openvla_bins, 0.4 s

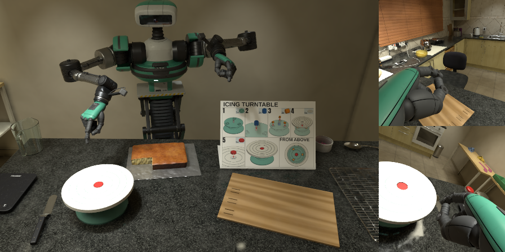R -370 42 1171, 4 96 29, -51 27 -82, 0, tips 32 78 94, 29 110 122, 5 40 64, -10 37 59, -22 37 54. L 118 -175 1160, -28 94 -18, -68 -6 73, 0, tips 33 -78 94, 28 -110 121, 6 -40 64, -10 -38 59, -22 -38 54. Base. Camera 787, 0 -88 -48

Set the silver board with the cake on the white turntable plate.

128 128 128 128 128 128 0 128 128 128 128 128 128 128 128 128 128 128 128 128 128 128 128 128 128 128 128 128 0 128 128 128 128 128 128 128 128 128 128 128 128 128 128 128 85 90 115
